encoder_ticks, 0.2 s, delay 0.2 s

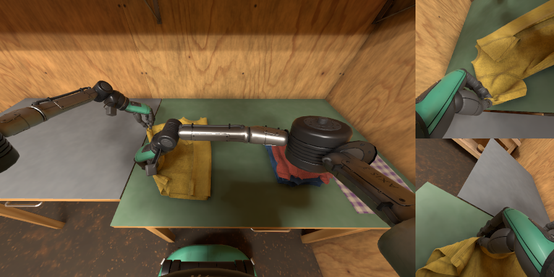R joints 81 6 -94 86 73 -47 2, 400 204 835, -1 0 -100, 16 99 0, 0, tips 16 41 125, 23 50 126, 4 48 126, -12 46 122, -27 49 109. L joints 87 43 -95 52 126 -58 -69, 628 281 847, 0 0 -100, -45 89 0, 0, tips 16 -39 125, 20 -52 126, 8 -51 127, -13 -47 122, -28 -49 110. Torso joints 242. Base. Head 0 40. Camera 139 0 1293, 68 0 -74, 0 -100 0
2966,2113,981,3031,2879,1519,2073,0,16,41,125,23,50,126,4,48,126,-12,46,122,-27,49,109,3042,2542,972,2639,3486,1383,1268,0,16,-39,125,20,-52,126,8,-51,127,-13,-47,122,-28,-49,110,242,0,0,2048,2048,2505

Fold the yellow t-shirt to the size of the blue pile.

2965,2111,980,3030,2876,1520,2074,0,19,73,108,19,32,117,4,39,121,-12,46,122,-28,49,109,3039,2540,973,2634,3487,1382,1265,0,20,-74,108,20,-34,118,5,-38,120,-13,-47,122,-27,-50,110,242,0,0,2048,2049,2505
